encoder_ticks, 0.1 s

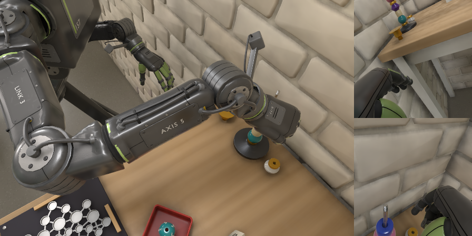R joints 84 56 -73 89 70 -60 60, 618 -280 1089, 14 40 -90, 95 -30 2, 35, tips 15 13 124, 15 81 126, 7 44 74, -10 40 66, -21 39 59. L joints -25 3 -31 137 -1 -61 1, 288 -7 862, 16 -28 -95, -87 41 -27, 96, tips 15 12 123, 21 -106 124, 4 -106 125, -13 -107 122, -28 -104 102. Torso joints 455. Base. Camera 434 -613 1553, -6 56 -83, 99 11 1
3001,2689,1221,3060,2844,1363,2735,35,15,13,124,15,81,126,7,44,74,-10,40,66,-21,39,59,1765,2077,1700,3602,2039,1358,2060,96,15,12,123,21,-106,124,4,-106,125,-13,-107,122,-28,-104,102,455,0,0,2048

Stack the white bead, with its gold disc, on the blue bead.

2948,2662,1251,2882,3026,1428,2432,36,15,11,124,15,82,126,7,44,74,-10,41,66,-20,38,59,1766,2078,1701,3602,2041,1358,2060,96,15,12,123,21,-106,124,4,-106,125,-13,-107,122,-28,-104,102,455,0,0,2048
